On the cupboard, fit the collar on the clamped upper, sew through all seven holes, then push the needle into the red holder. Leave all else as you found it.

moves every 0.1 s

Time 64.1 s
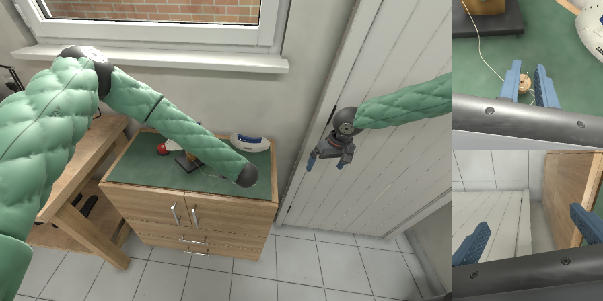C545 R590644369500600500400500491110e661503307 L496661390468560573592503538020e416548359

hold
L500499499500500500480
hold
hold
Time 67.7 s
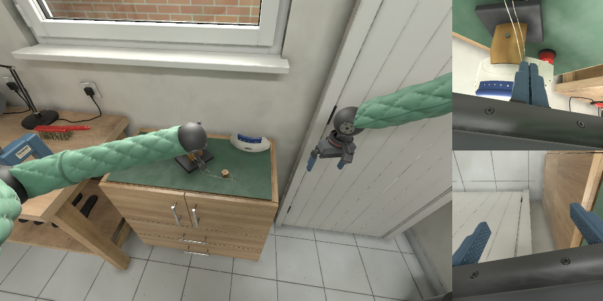C545 R591644370500600500400500491110e662503308 L459637389476579556408499462001e354606319

L498499502
hold
hold
hold
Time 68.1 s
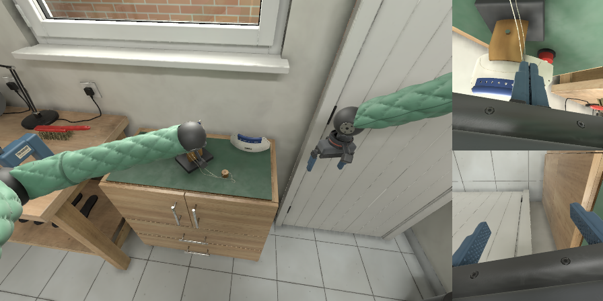C545 R591644369500600500400500491110e662503307 L459637389475579556409500459001e354607319

hold
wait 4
L499499500
L498499502
L497498503
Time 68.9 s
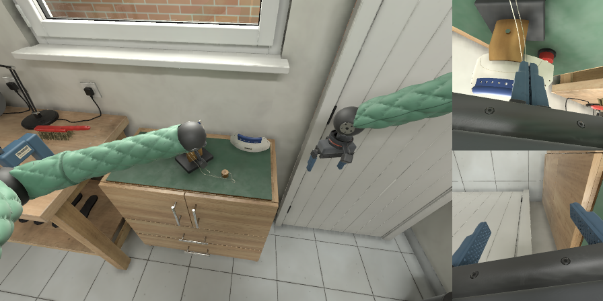C545 R591644370500600500400500491110e662503308 L459638390475579556409500460001e354607319

L496498503
L497499504
L497499504
L497498504
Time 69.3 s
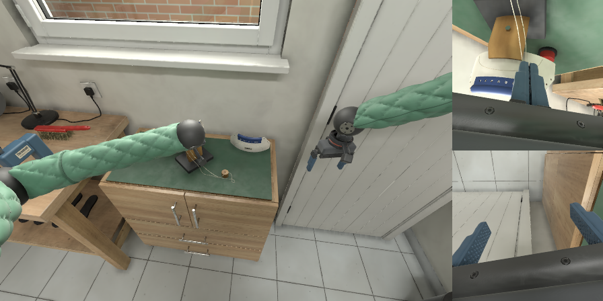C545 R591644370500600500400500491110e662503308 L458638392475579556409500460001e353606319

L497498504
L498499503
L498499500
hold
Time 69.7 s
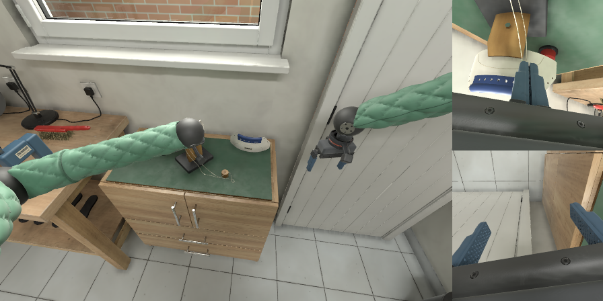C545 R591644370500600500400500491110e662503307 L457637394475579556409500460001e353606319

hold
hold
L497499506
L494499512
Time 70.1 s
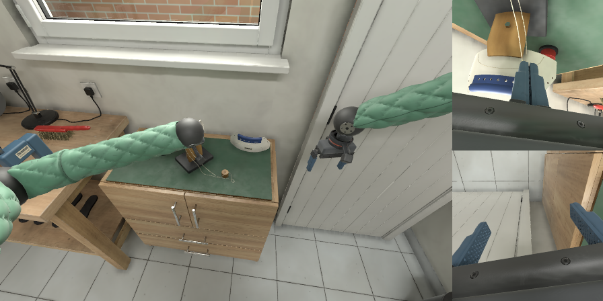C545 R591644370500600500400500491110e662503308 L457637395475579556409500460001e353606319

L492499515e500495503
L491499516
L492498516500501499500
L493498513
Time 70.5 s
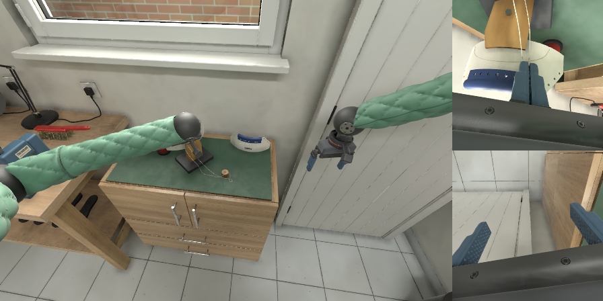C545 R591644369500600500400500491110e662503307 L453638402476579556408500460001e352604319

L495498508500500500500
L498498502500500500512
L499498499500500500500
hold
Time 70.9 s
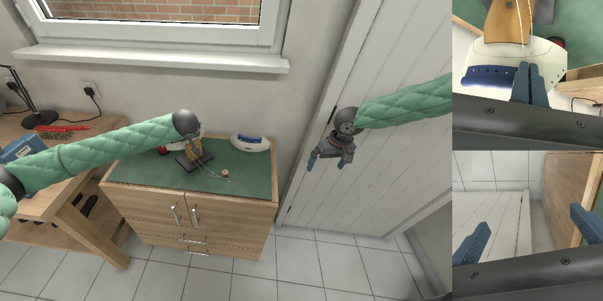C545 R591644369500600500400500491110e662503307 L452637404476579556408500460011e352603319

hold
L500498498
L500491496496500498500
L501483495492500497500
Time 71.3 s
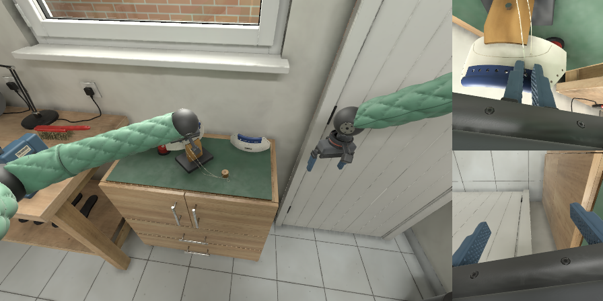C545 R591644369500600500400500491110e662503307 L453636404477581554408500460013e352603319

L502476494489500495500
L501475496485500493500e505489510
L496482507480500491500
L491492518477500490500
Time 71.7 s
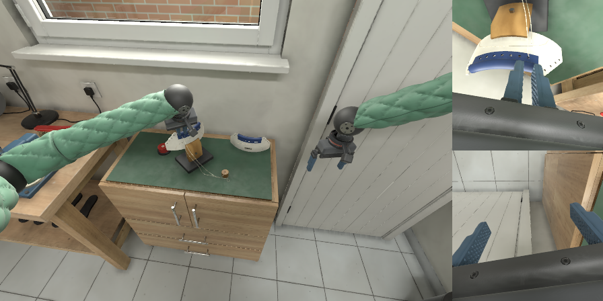C545 R591643370500600500400500491110e662503308 L453627404485593534408500460013e353599323

L488498523475500489500
L488501522475500489500e518498515
L493510512479500491500e513491514
L498517502483500492500e510494510
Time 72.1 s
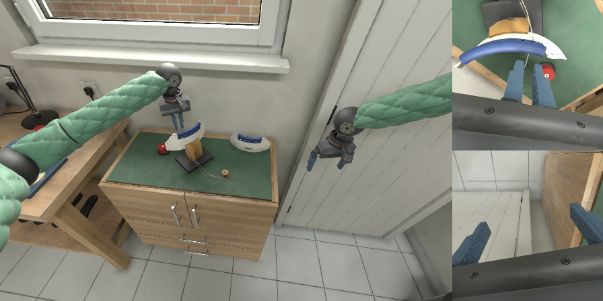C545 R591644369500600500400500491110e662503307 L449629413501600498408500460013e358596327

L500518496487500494500e511505506
L501518494491500496500e511511504
L501516495495500498500
L500512496
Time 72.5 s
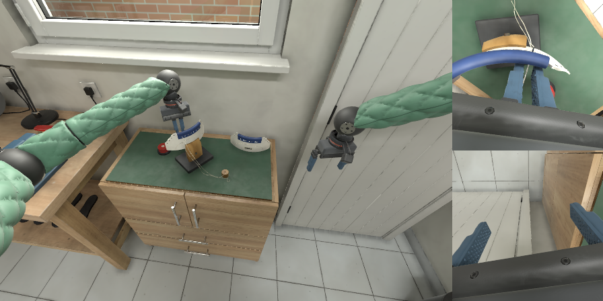C545 R591643369500600500400500491110e662503307 L449637411507598483408500460013e360599328

L500506497
hold
hold
hold
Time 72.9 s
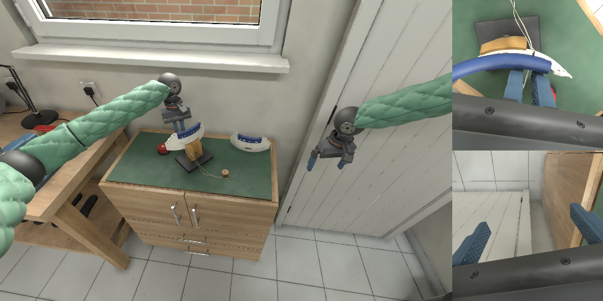C545 R591643369500600500400500491110e662503307 L450639411507598483408500460013e360600327

hold
hold
hold
L499498499500500500487
hold
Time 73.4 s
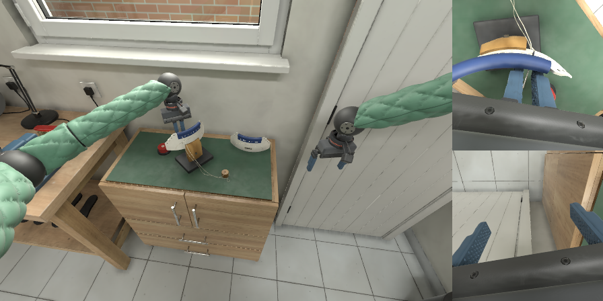C545 R591643369500600500400500491110e662503307 L450639411507598483408500460013e360600327

hold
L499499499
hold
L497499501503500501500
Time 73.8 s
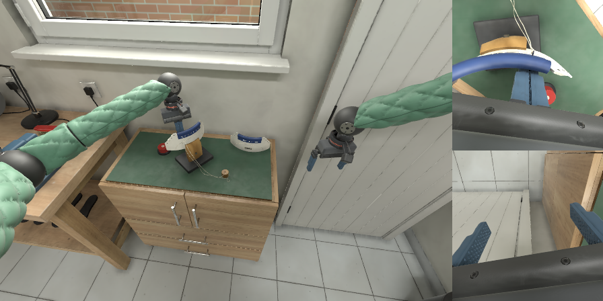C545 R591643369500600500400500491110e662503307 L449639411507598483408500460000e360600327

L496500503506500502500
L495500506508500503500
L494500510509500504500
L493500513509500504500
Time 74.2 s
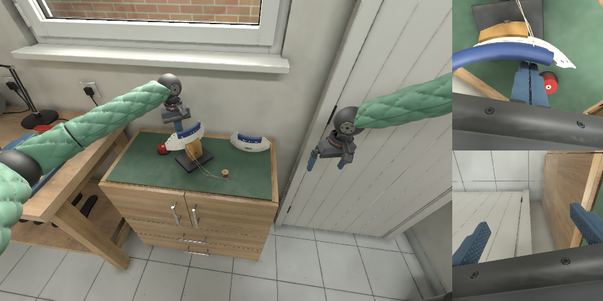C545 R591643369500600500400500491110e662503307 L447640415502600495408500460000e359599327

L493500515508501503500
L494499512505507501500
L496497507503517500500
L497495507503529500500
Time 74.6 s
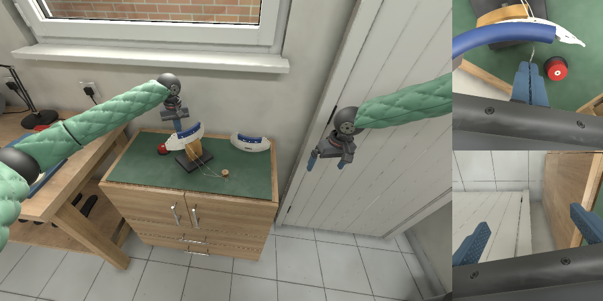C545 R591643369500600500400500491110e662503307 L445640420500600502402501478000e358597327

L496495508503538500500e502488506
L496495507503543500500e501488505
L498495506503544499500e501491504
L500497503503544498500e501495503
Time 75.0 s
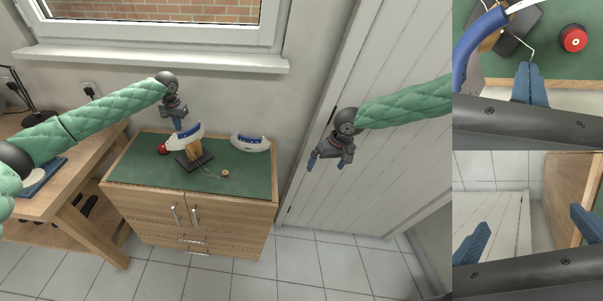C545 R591644369500600500400500491110e662503307 L445638424504600506409501541000e357592328

L500497501502544497500
L501497499501545497500
L502498498501544497500
L502498497502545496500
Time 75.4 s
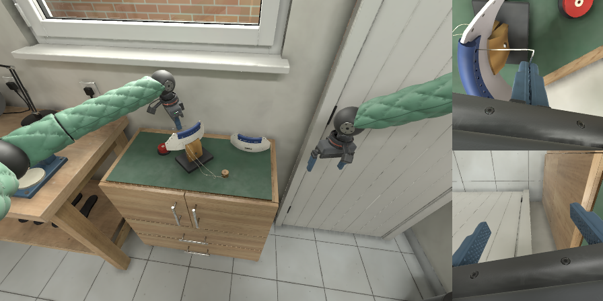C545 R591644369500600500400500491110e662503307 L445638424510599503448503585000e355590327

L502498496502545496500e505498505
L502498496502544497500e506496506
L502498496501544497500e508497507
L502499494501545497500e510499508
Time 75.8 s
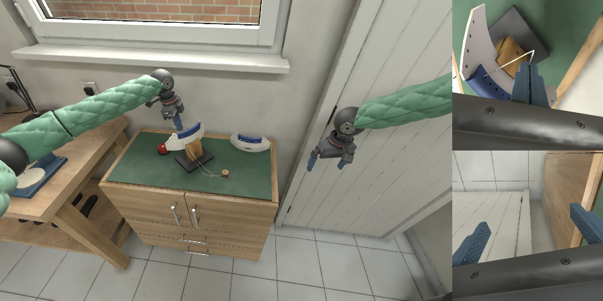C545 R591644369500600500400500491110e662503307 L447638422516599495522502597000e356588328

L502499494500544497500e511500508
L502498493499544497500e514498511
L502498493499543497500e515498512
L502498494499535498500e514498511
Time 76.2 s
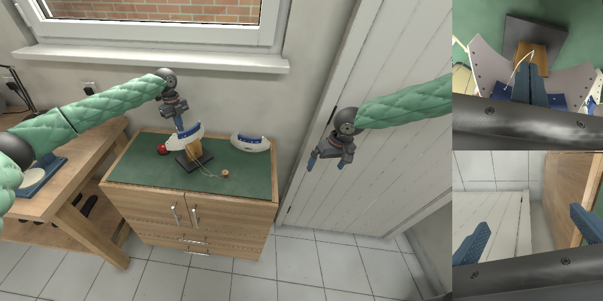C545 R591644369500600500400500491110e662503307 L448638420514598485573500568000e359587331

L501498495499524499500
L500498497499513499500
hold
hold
hold
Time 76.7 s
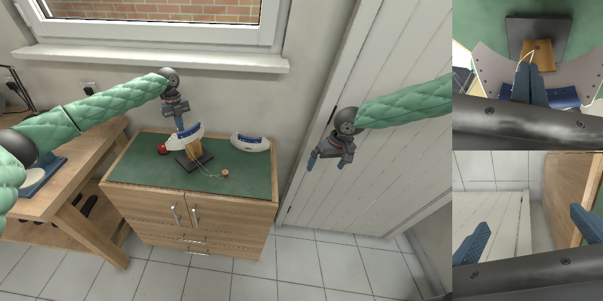C545 R591644369500600500400500491110e662503307 L448638419511597481587500550000e360586332

hold
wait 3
L500498496
L501498494501500500500
L501498494
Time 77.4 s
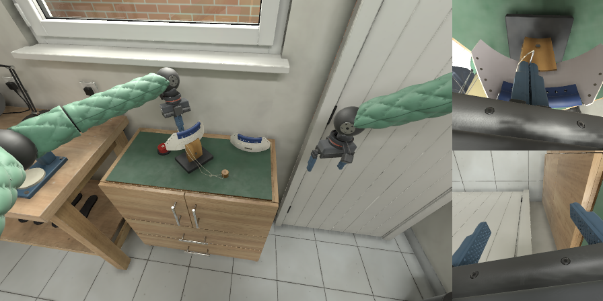C545 R591644369500600500400500491110e662503307 L449638418511598481587500550000e360586332

L501498494
L502499494
L503499494
L502499494
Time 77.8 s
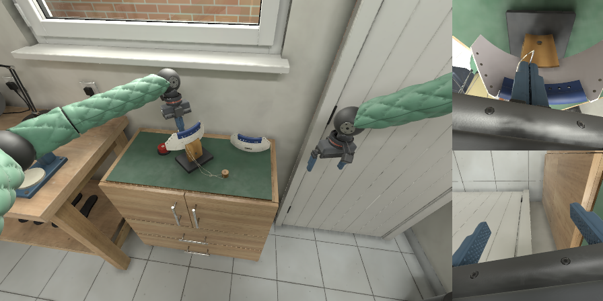C545 R591644369500600500400500491110e662503307 L450637416511598481587500550000e359587331

L502499494
L502498494
L502498493
L502499493
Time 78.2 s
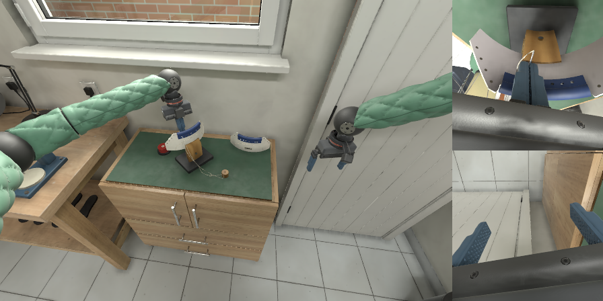C545 R591644369500600500400500491110e662503307 L451637414511598481587500550000e358587331

L502499494
L501498495
hold
L500499498500500500513
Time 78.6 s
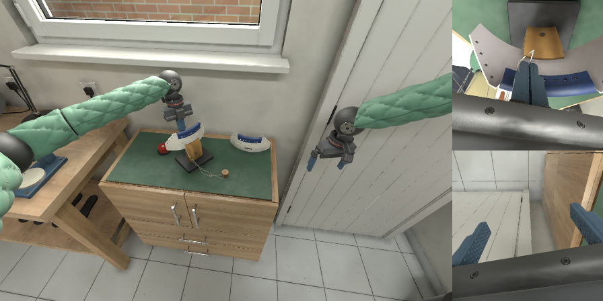C545 R591644369500600500400500491110e662503307 L452637412511598481587500550000e358587330

hold
hold
hold
hold
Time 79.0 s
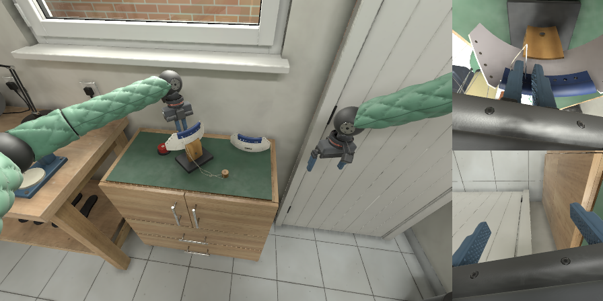C545 R591644369500600500400500491110e662503307 L452638412511598481587500550013e358587330

hold
hold
hold
hold
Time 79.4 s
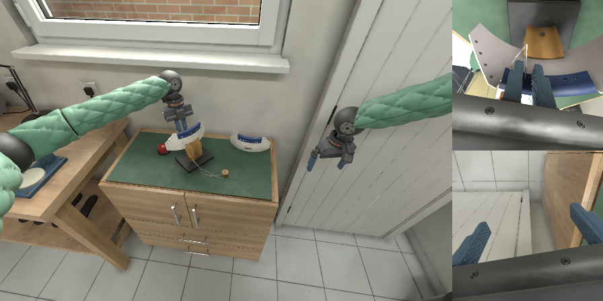C545 R591644369500600500400500491110e662503307 L452637412511598481587500550013e358587330

hold
hold
L497501502499499499504
L494504505497496498500
L491508508495494497500
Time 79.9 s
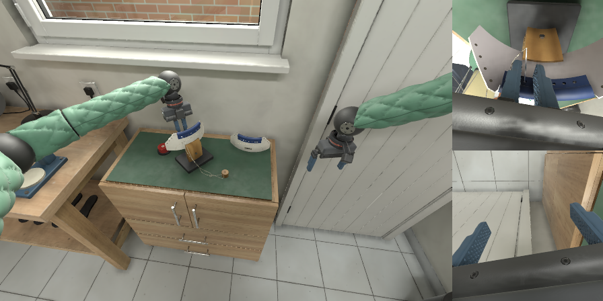C545 R591644369500600500400500491110e662503307 L451639414513597480585500552017e359588330

L489509510494492496500
L490508509494493496500
L493505505496495497500
L496502502
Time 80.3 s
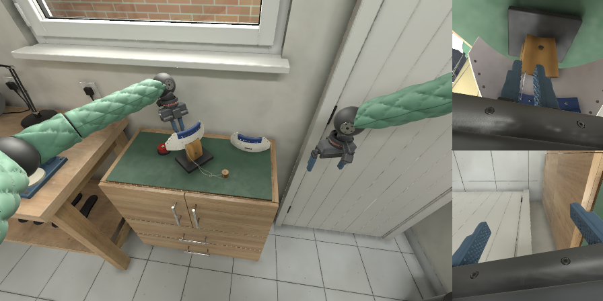C545 R591644369500600500400500491110e662503307 L447643417520594473580500561017e360591330

hold
hold
L500499499500500500483
L499499499
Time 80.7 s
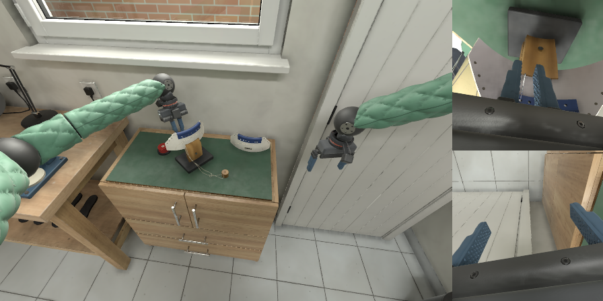C545 R591644369500600500400500491110e662503307 L447643418520594473579500561017e360591330

hold
hold
L500498498
L501496498503501502500
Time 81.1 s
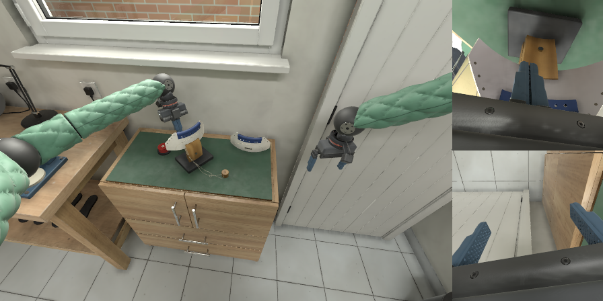C545 R591644369500600500400500491110e662503307 L447643418520594473579500561000e360591330

L501494497507502505500e502492504
L503492496511504507500
L504490495513505509500
L504492494512504508500
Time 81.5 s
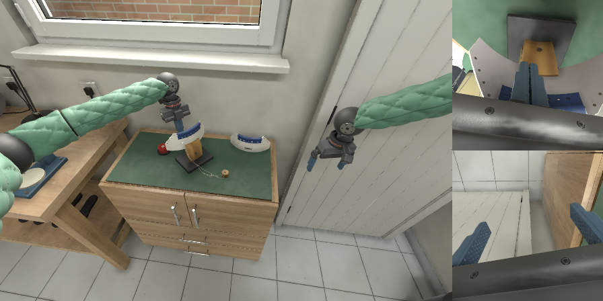C545 R591644369500600500400500491110e662503307 L449640417509599486582500557001e358587330

L503494495510503506500
L502496495508503505500
L502495495507503505500
L503496495504503503500
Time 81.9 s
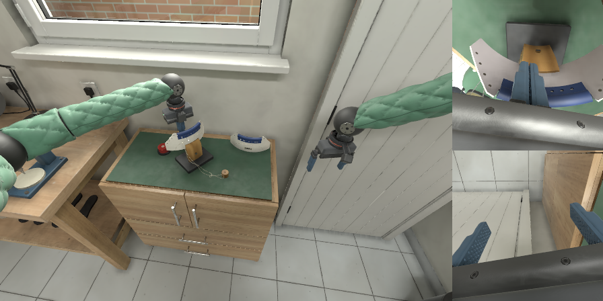C545 R591644369500600500400500491110e662503307 L450639415500600499585500553001e356585330

L503497494502503501500
hold
L500499498500501500512
hold
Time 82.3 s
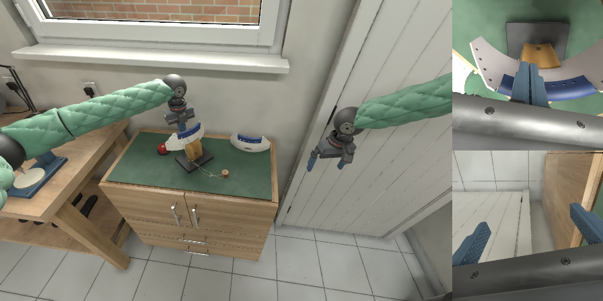C545 R591644369500600500400500491110e662503307 L451638414499600501587500550001e356584330

hold
hold
L499497498
L499489499
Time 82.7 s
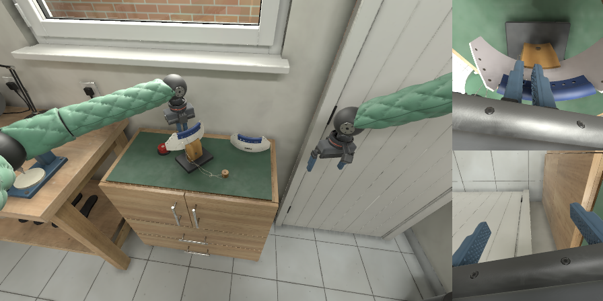C545 R591644369500600500400500491110e662503307 L451638414499600501587500550013e356584330

L499480499
L500474498501500500500
L502473494503500501500
L508481483507500504500
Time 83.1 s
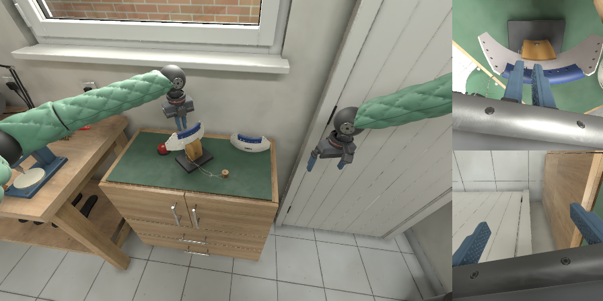C545 R591644369500600500400500491110e662503307 L452629413498600503587500550013e355580330

L513493474511500506500e500495501
L511508479509500505500
L505516488505500503500
L501521496502500501500
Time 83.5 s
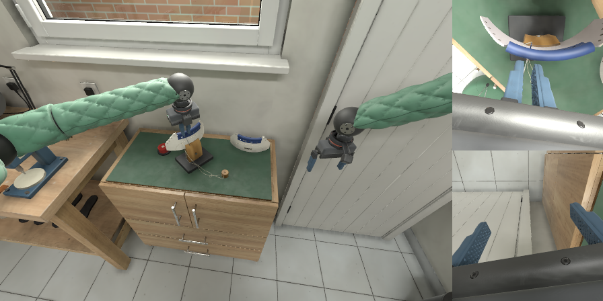C545 R591644369500600500400500491110e662504308 L456631405491598516587500550013e354580330

L498521500
L497517501
L497511501
L499506500
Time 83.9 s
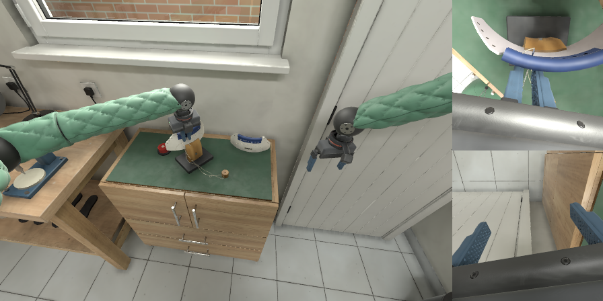C545 R591644369500600500400500491110e662503307 L456639405491598516587500550013e354584328

hold
L499498499
hold
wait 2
L499499499500500500487
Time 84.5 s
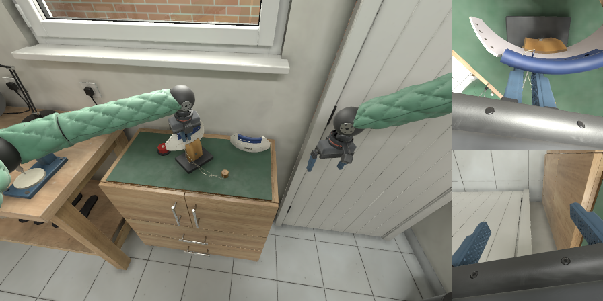C545 R591644369500600500400500491110e662503307 L456639406491598516587500550013e354584328

hold
hold
hold
L500498497499500499500
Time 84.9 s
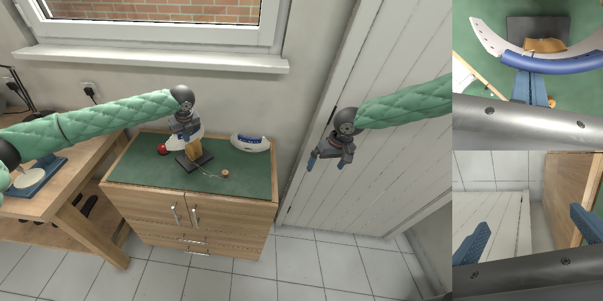C545 R591644369500600500400500491110e662503307 L456639406491598516587500550000e354584328

L501499495496500498500
L503499492493500496500
L505499490491500495500
L506500487491500495500
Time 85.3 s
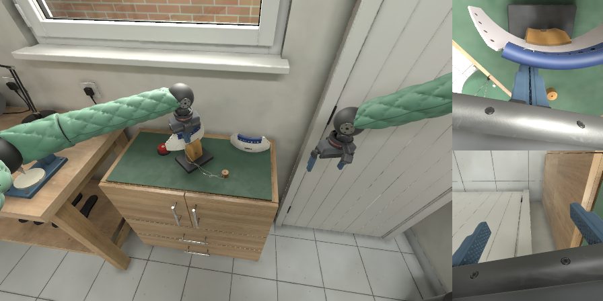C545 R591644369500600500400500491110e662503307 L457640403496600506587500550000e355586328

L507500484493500496500
L507500485495495497500
L505499490497487498500
L504497492499477498500e503505501
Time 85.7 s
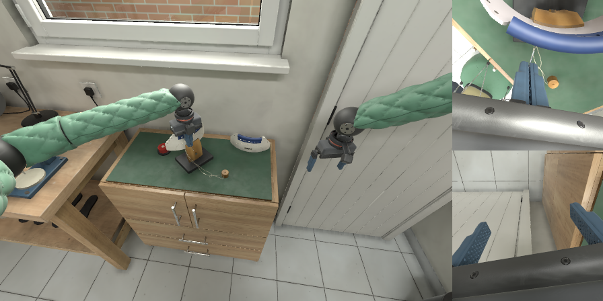C545 R591644369500600500400500491110e662503307 L461640398501600498582501557000e355588328

L505496491499467498500
L505495491499460498500
L505496492498457497500
L504497495499456497500
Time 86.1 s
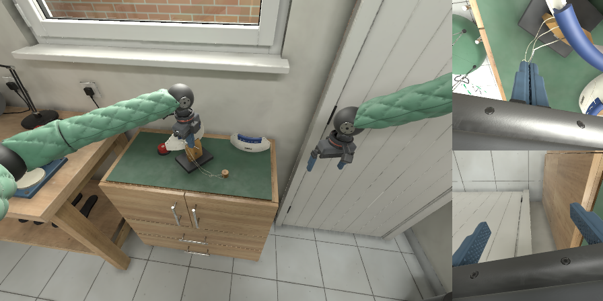C545 R591644369500600500400500491110e662503307 L463639394506600498537500593000e354592326

L502497498501458497500
L502498499502458497500e501509497
L501498500502457498500
L500498501501457498500
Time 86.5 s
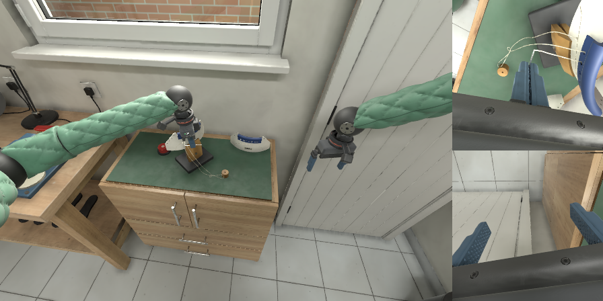C545 R591644369500600500400500491110e662503307 L464638395508600505473498596000e354596324

L500498502502457497500
L500498503502458497500
L499499503502457497500
L499499503502457498500
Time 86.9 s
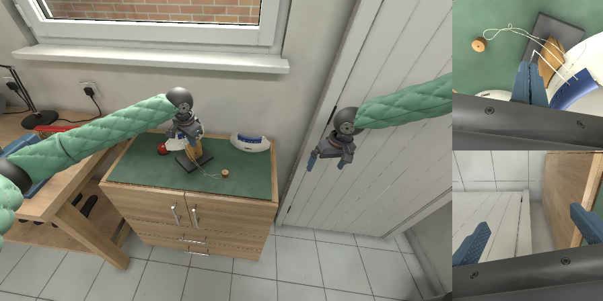C545 R591644369500600500400500491110e662503307 L464638396507599513420498560000e355602322

L499498503502457498500e511512503
L499498504503458498500
L499498505503457498500
L499499505503456499500
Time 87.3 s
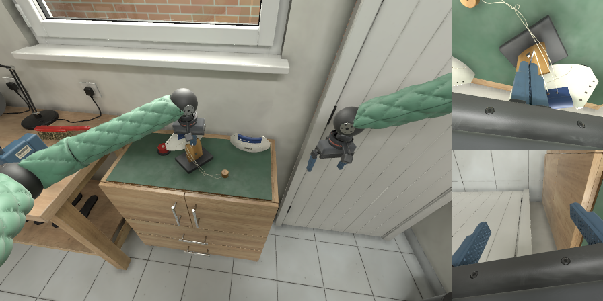C545 R591644369500600500400500491110e662503307 L464638399499598519400500498000e359607323

L499499506503458500500e520511510
L498498506502463501500e516500512
L499498503502473501500e510489513
L499497501502483501500
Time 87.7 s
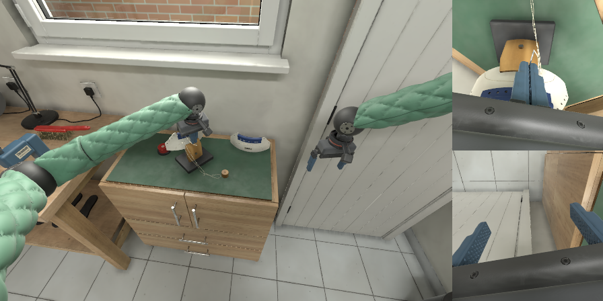C545 R591644369500600500400500491110e662503307 L464638401488598518416500446000e364607327

L498498500501493500500
hold
hold
hold
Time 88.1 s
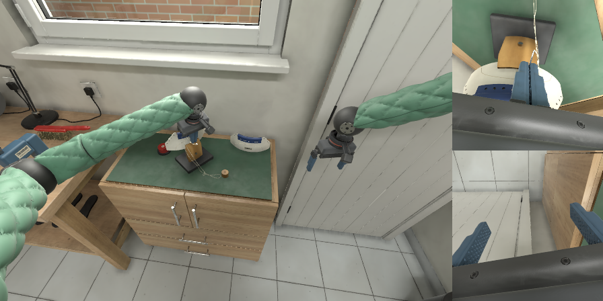C545 R591644369500600500400500491110e662503307 L464637401487597518419500441000e365607327

hold
L499499500499500500500
L497499501
L496499502499500499500
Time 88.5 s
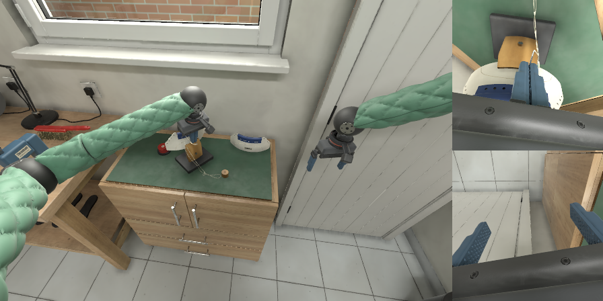C545 R591644369500600500400500491110e662503307 L464637402487598518419499441000e365607327

L495499503
L495499503
L496498503
L496498503
